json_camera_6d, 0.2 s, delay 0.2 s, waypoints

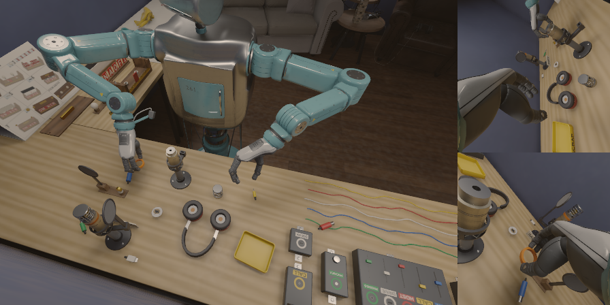R -335 39 801, 0 60 80, -2 80 -60, 37, tips 15 18 124, 21 70 125, 4 70 125. L 54 77 681, -8 86 51, 97 -6 25, 42, tips 15 -18 125, 21 -75 126, 4 -76 125. Base. Camera 823, 0 -60 -80
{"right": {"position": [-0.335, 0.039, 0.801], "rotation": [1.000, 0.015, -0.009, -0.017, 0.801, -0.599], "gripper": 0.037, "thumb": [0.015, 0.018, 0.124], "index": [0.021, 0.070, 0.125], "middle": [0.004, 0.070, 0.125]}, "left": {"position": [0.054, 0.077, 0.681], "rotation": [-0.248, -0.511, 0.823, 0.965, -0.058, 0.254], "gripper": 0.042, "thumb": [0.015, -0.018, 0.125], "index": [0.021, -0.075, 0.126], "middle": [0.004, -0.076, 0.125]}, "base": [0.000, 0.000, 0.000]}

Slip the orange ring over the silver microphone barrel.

{"right": {"position": [-0.284, -0.018, 0.735], "rotation": [0.973, -0.183, 0.144, 0.232, 0.780, -0.580], "gripper": 0.022, "thumb": [0.016, 0.026, 0.123], "index": [0.021, 0.066, 0.124], "middle": [0.004, 0.067, 0.125]}, "left": {"position": [0.053, 0.077, 0.681], "rotation": [-0.247, -0.513, 0.822, 0.965, -0.057, 0.254], "gripper": 0.042, "thumb": [0.015, -0.018, 0.125], "index": [0.021, -0.075, 0.126], "middle": [0.005, -0.076, 0.125]}, "base": [0.000, 0.000, 0.000]}
